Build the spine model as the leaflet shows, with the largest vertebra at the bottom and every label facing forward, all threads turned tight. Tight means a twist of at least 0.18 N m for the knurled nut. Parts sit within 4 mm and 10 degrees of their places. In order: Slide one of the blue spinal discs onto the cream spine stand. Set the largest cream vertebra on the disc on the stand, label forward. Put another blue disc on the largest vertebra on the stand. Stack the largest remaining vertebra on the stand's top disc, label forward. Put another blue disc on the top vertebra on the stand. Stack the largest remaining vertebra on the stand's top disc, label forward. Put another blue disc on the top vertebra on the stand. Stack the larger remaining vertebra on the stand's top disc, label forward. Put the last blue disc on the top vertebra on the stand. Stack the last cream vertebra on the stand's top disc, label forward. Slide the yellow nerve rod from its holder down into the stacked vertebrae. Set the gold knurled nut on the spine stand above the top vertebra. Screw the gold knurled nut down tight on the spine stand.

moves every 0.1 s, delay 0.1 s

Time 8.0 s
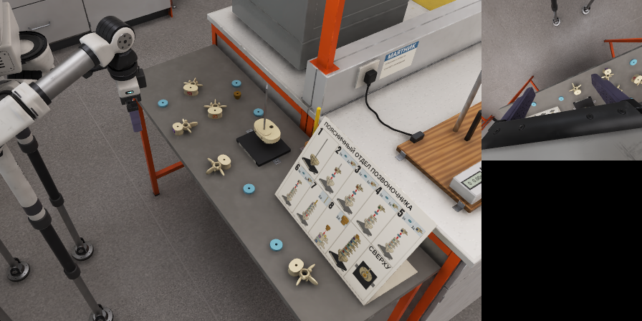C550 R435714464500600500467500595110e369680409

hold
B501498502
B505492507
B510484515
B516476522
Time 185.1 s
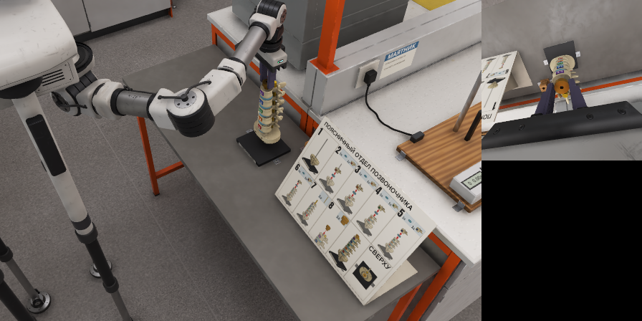C550 R523732518500600500449500586027e475692444

hold
R500500500500500500493
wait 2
R500500500500523500500
R500500500500546500500e497489499
R500500500500556500500
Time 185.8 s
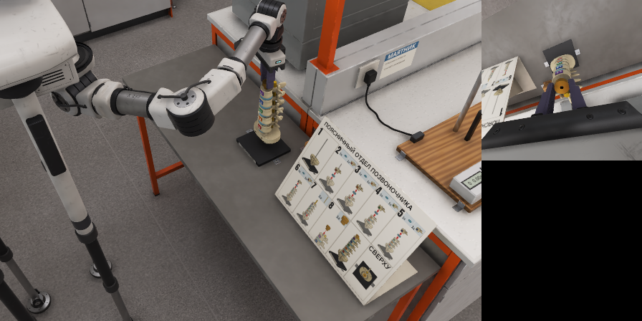C550 R523732518500600500469500595027e475692444

R500500500500557500500
R500500500500557500500
R500500500500557500500
R500500500500558500500
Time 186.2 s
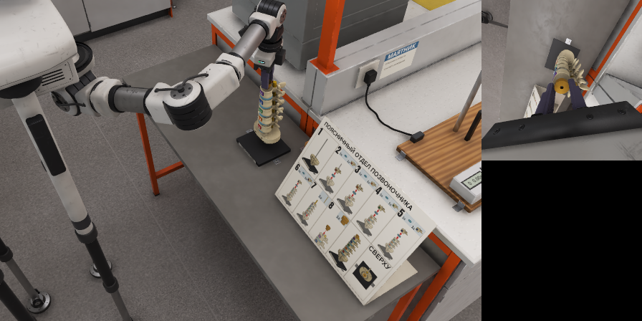C550 R523732518500600500548500588027e474687444

R500500500500558500500
R500500500500557500500
R500500500500557500500
R500500500500558500500
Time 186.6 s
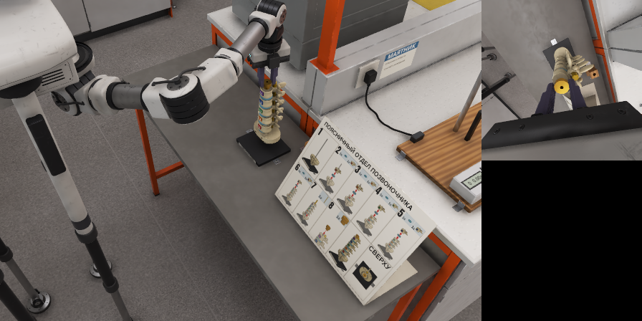C550 R523732518500600500599500514027e472681444

R500500500500558500500
R500500500500557500500e499497500
R500500500500557500500
R500500501500558500500e499498500
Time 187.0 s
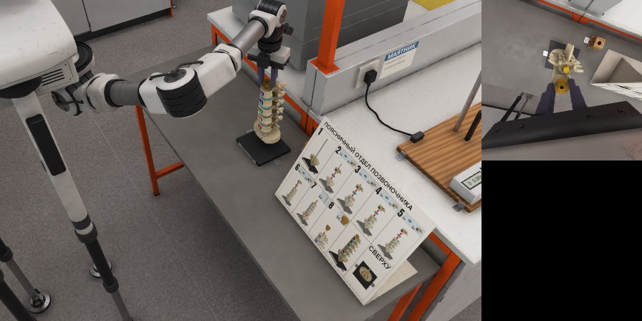C550 R523732518500600500583500445027e471678444

R500500501500556500500e501504499
R500500500500546500500
R500500500500535500500
R500500500500529500500
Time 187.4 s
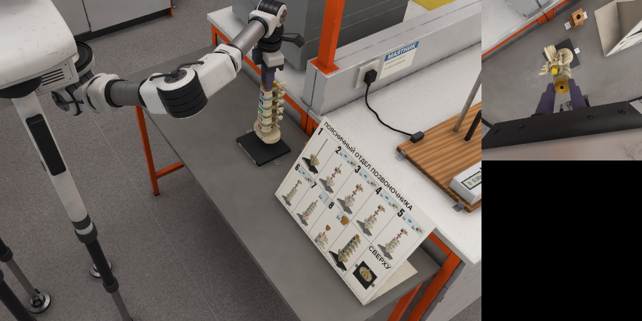C550 R523733518500600500521500402027e471678445

R500500500500526500500e500502499
R500500500500520500500e502509498
R500499500500514500500
R500499501500511500500e501504499
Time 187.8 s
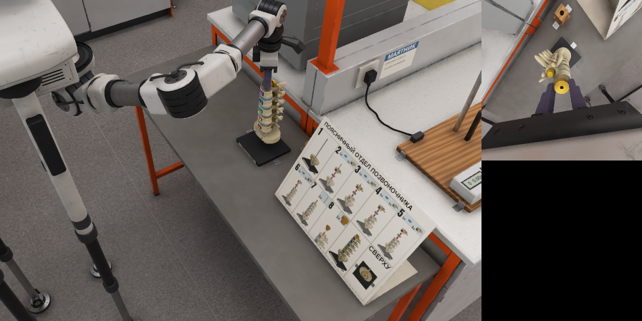C550 R523733518500600500494500400027e472679444

R500499501500510500500
R500499500500510500500
R500499500501510500500
R500499500500510500500
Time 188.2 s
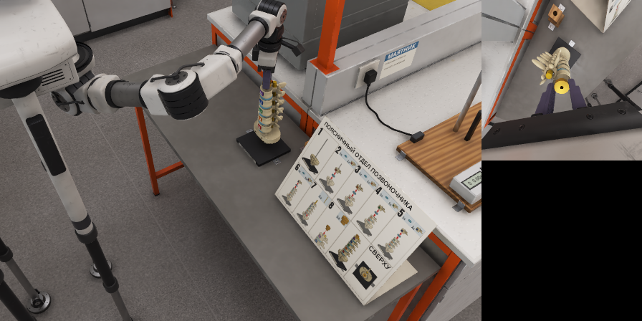C550 R523733518500600500481500402027e472679444

R500500500500500500500
R500500500500496500500
hold
hold
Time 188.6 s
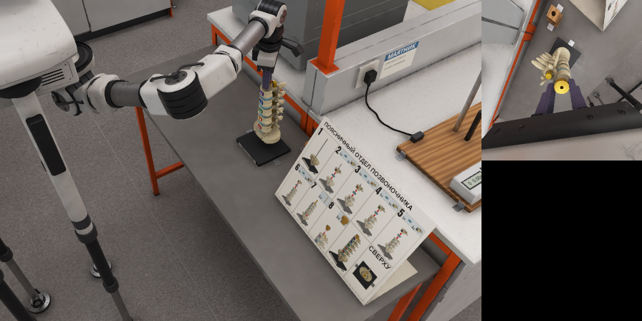C550 R523732518500600500479500402027e472679444

hold
R500500500500499500513
hold
hold
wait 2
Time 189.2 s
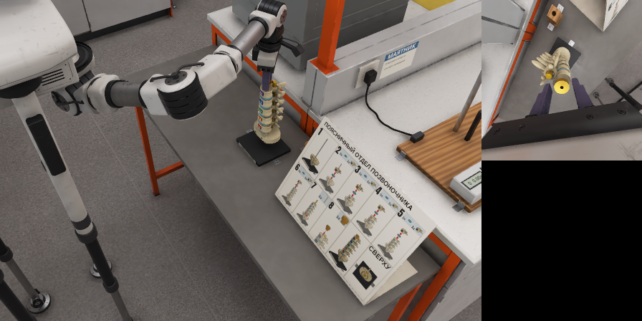C550 R523732518500600500480500402040e472679444

R499492500
R498482499
R493472495
R485467490500500500530
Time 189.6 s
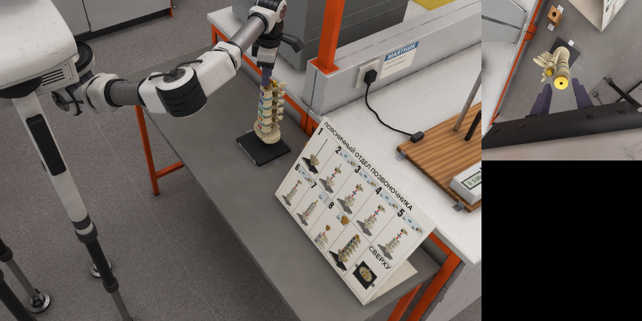C550 R522726517500600500480500402040e470676444

R476469486
R471475483
R473483484
R479489487
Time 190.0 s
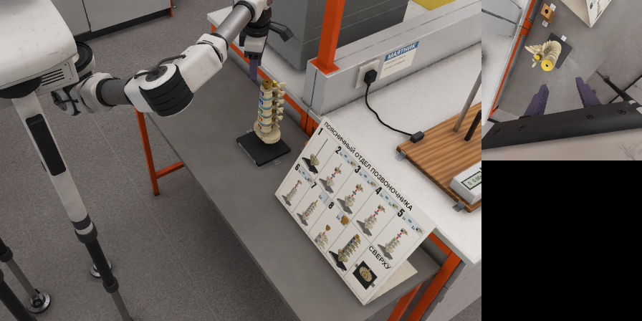C550 R512716511500600500480500402061e464671438

R488495493
R495498497
hold
hold
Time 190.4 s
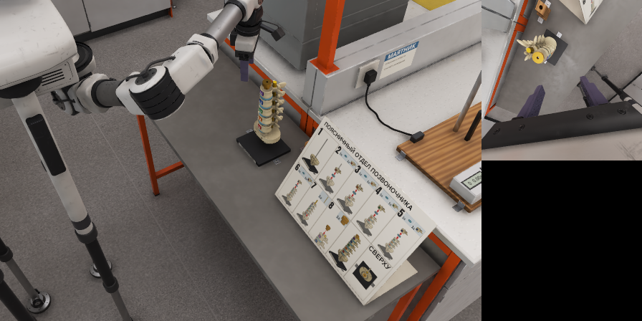C550 R508714509500600500480500402070e460669434

hold
hold
hold
hold
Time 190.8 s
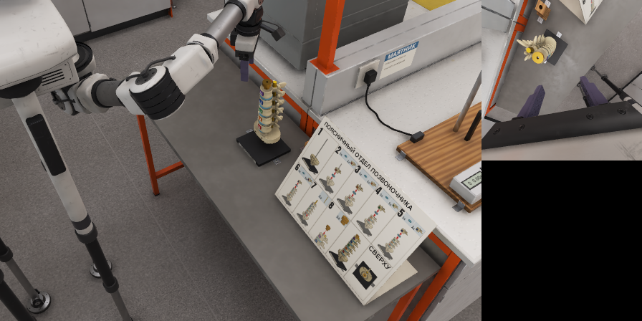C550 R508714509500600500480500402070e460669434

hold
hold
hold
hold
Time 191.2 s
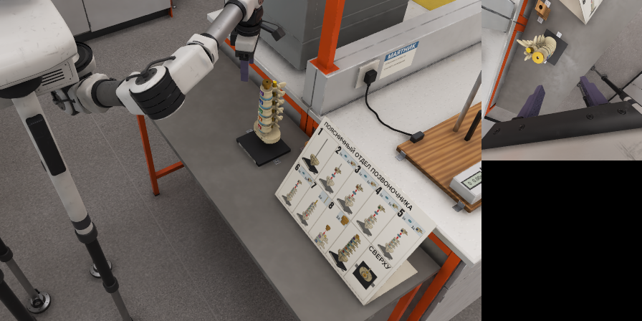C550 R508714509500600500480500402070e460669434

done
